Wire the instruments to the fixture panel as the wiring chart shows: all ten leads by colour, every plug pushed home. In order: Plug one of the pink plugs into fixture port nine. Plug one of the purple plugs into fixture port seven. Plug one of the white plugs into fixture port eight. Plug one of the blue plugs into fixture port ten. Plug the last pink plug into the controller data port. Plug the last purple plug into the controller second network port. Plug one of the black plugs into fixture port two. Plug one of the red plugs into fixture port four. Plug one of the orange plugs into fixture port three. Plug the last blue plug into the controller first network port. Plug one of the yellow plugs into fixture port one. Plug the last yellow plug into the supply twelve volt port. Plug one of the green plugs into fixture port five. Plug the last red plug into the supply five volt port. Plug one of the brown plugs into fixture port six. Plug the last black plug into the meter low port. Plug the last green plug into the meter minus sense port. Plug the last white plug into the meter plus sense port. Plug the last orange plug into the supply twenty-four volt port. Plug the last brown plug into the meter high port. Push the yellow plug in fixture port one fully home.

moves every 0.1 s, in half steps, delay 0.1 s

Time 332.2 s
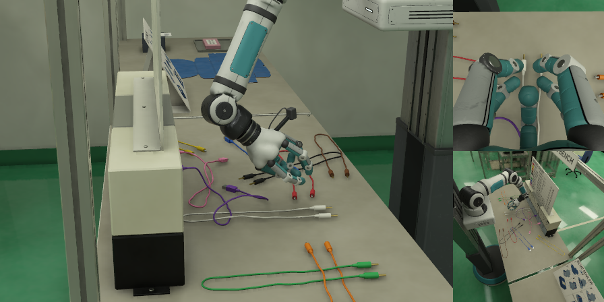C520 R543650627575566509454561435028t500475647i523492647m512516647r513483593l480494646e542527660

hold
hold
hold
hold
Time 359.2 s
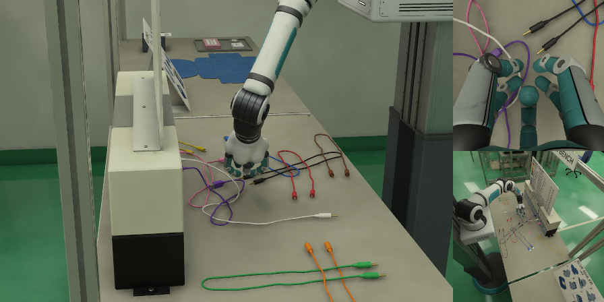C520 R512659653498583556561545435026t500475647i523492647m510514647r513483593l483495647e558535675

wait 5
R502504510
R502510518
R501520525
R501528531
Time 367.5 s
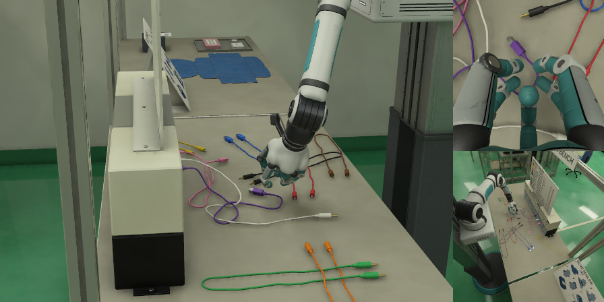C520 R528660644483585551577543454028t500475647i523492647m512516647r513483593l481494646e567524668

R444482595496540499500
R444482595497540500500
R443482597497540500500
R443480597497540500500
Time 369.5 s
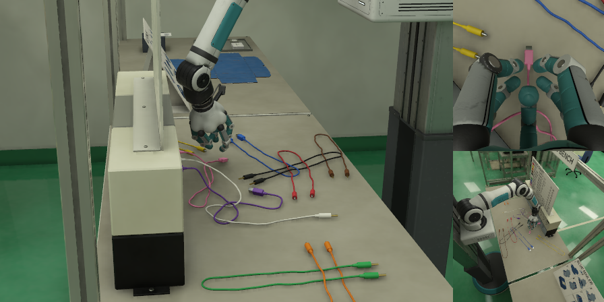C520 R494660701523588541517538409028t500475647i523492647m512516647r513483593l481494646e534523704

R515532525
R515538525
R514538521
R509532514
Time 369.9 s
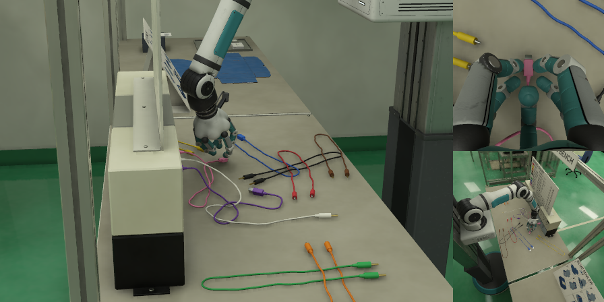C520 R497667705523588541517538409028t500475647i523492647m512516647r513483593l481494646e533526705

R505524507
R503514503
R504508504
R504508504m499504501l498502502
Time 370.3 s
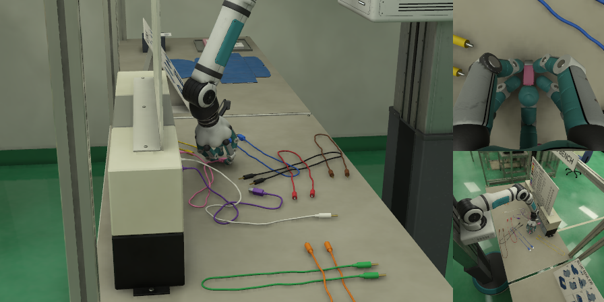C520 R497672706523588541517538409027t500475647i523492647m512515646r513483593l482492646e533531706

Rm498506502l497504502
Rm497508502l495506503
Rm496510503l493507503
Rm490498500l505508500
Rm491494498l513507492
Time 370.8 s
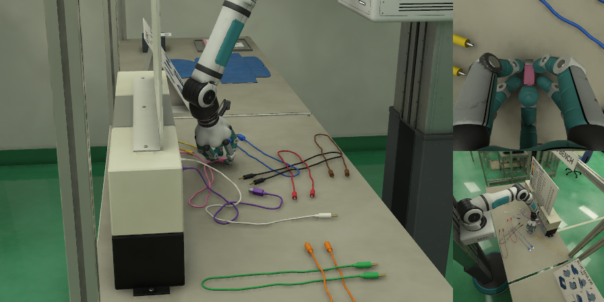C520 R497672706522588541517538409028t500475647i523492647m513515646r513483593l483493646e533531706

hold
Rm493497497l509504493
Rm493500498
Rl507505496
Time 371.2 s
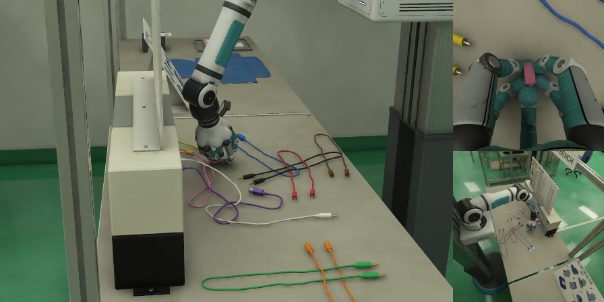C520 R498672706523588541517537409026t500475647i523492647m512511646r513483593l489497643e533531705

Rm492500499l507505495
Rm493500499l508505495
hold
hold
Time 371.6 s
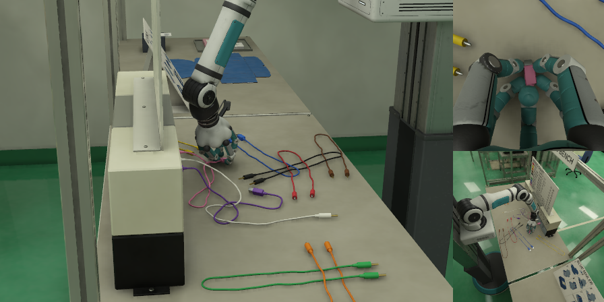C520 R497672706523589540517537409026t500475647i523492647m512512646r513483593l489498643e533531706

Rm490492495l513504491
Rm489491494
hold
Rm489493494l511506492
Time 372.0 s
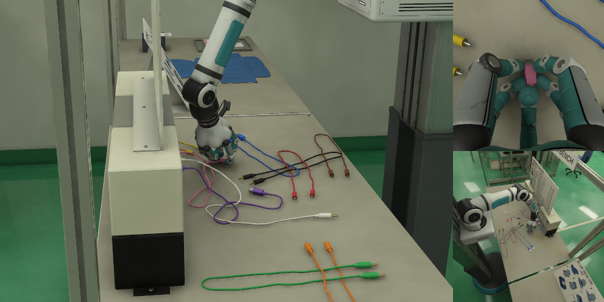C520 R497672706523589540517537409026t500475647i523492647m512511646r513483593l491496642e533531706

Rl510507492
hold
hold
hold
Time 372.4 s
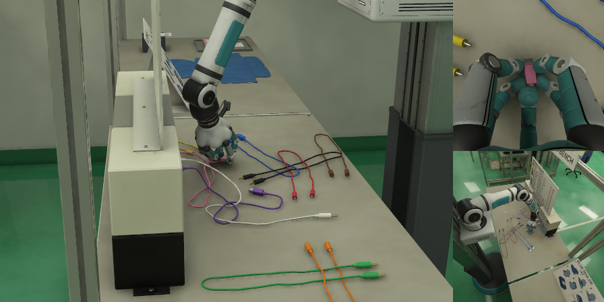C520 R497672706523588540517537409026t500475647i523492647m513511645r513483593l491496642e533531706

Rl510507493
hold
hold
R503496506
R503488506
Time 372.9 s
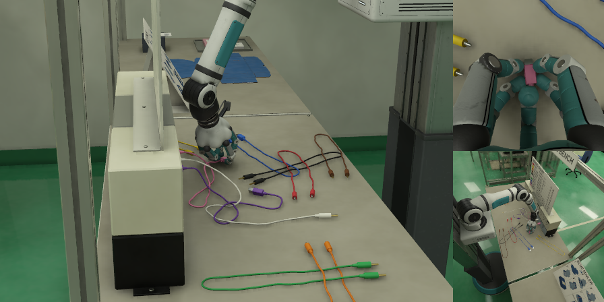C520 R498672706523588541517537409026t500475647i523492647m513511645r513483593l490496642e533531706

R503478506
R503468503
R501460501m490492494
R501458501
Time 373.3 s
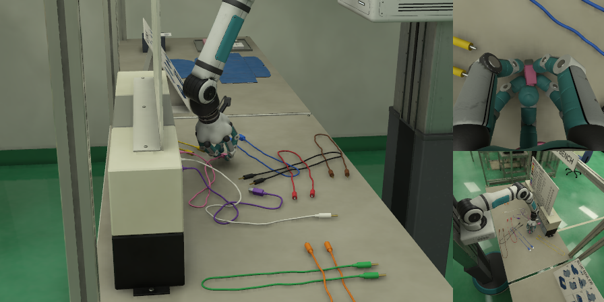C520 R498669707523588541517538409026t500475647i523492647m512512646r513483593l490496642e533527706

R501468501
R501480501
R501488501m490491494
hold
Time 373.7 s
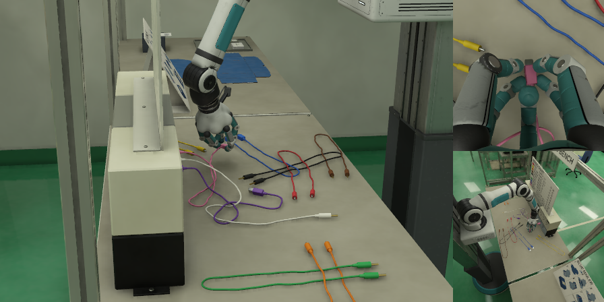C520 R498662707523588541517538409026t500475647i523492647m512513646r513483593l491497642e533520706

R503498503
hold
hold
hold
R503498508500494500500
